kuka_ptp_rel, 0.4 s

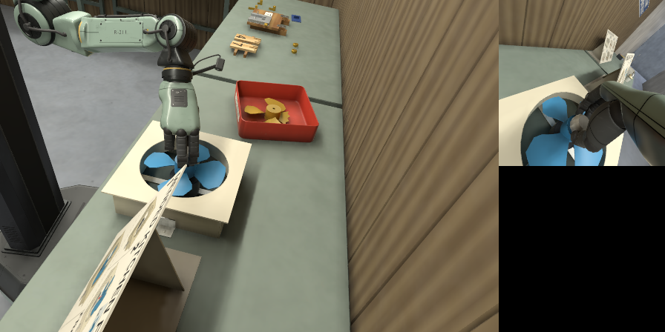R joints 14 0 105 -32 -87 60, 495 -208 122, 0 1 -100, 22 -98 0, 31, tips 20 31 149, 31 81 150, 8 82 150, -14 52 68. Torso joints 811. Camera 596 -814 657, 6 74 -67, 99 5 15

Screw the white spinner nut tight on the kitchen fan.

PTP_REL {A1 -2.50, A2 10.35, A3 -12.93, A4 -4.94, A5 -20.20, A6 31.96}
GRIP(16.6)
SET_thumb({thumb_x -0.6, thumb_y -5.0, thumb_z 0.8})
SET_index({index_x -0.1, index_y 2.1, index_z 0.0})
SET_middle({middle_x 0.2, middle_y 3.0, middle_z 1.0})
